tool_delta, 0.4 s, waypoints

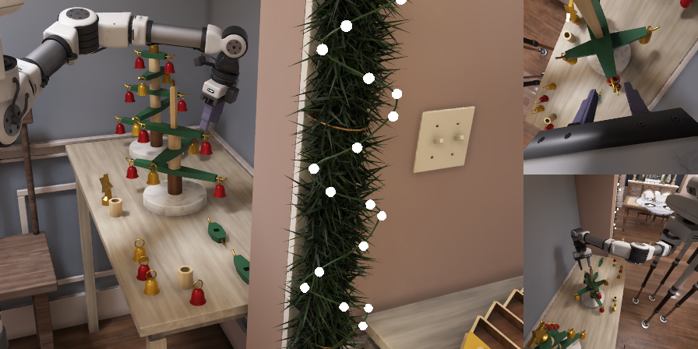R -110 543 1529, -26 96 11, 39 0 92, 48. Base. Camera 800, 2 41 91, 100 -4 0

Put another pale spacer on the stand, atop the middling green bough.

R564464446493508522508 B500500500
